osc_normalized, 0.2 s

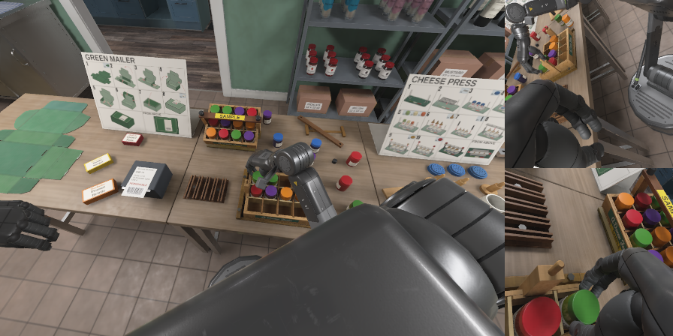R 360 -211 885, 3 0 -100, 95 30 3, 34, tips 15 21 124, 24 70 125, 6 70 126, -10 43 56, -22 42 51. L 333 321 1047, 0 0 -100, 33 94 0, 10, tips 15 -34 125, 24 -60 125, 6 -59 125, -10 -40 66, -21 -39 59. Base. Head -27 56. Camera 54 -31 1460, 50 -26 -83, -45 -89 0

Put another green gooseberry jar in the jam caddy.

[0.005, 0.002, -0.021, 0.000, 0.000, 0.000, 0.60, 0.000, 0.000, 0.000, 0.000, 0.000, 0.000, 0.000, 0.000, 0.000, 0.000, 0.000, 0.000, 0.000, 0.000, 0.000, 0.000, 0.000, 0.000, 0.000, 0.000, 0.000, 0.78, 0.000, 0.000, 0.000, 0.000, 0.000, 0.000, 0.000, 0.000, 0.000, 0.000, 0.000, 0.000, 0.000, 0.000, 0.000, 0.000, 0.000, 0.000, 0.000, 0.000]
